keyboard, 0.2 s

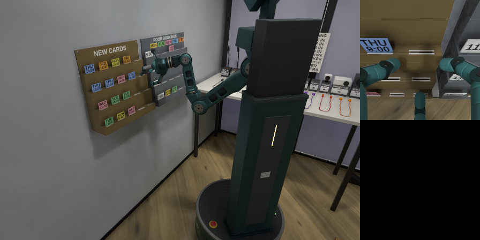R -182 348 1214, -68 57 45, 72 41 56, 68, tips 0 -43 152, 36 21 152, -36 21 152. Base. Camera 1367, 0 46 89, 100 1 0

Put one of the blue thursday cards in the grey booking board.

> a24 r1 s29
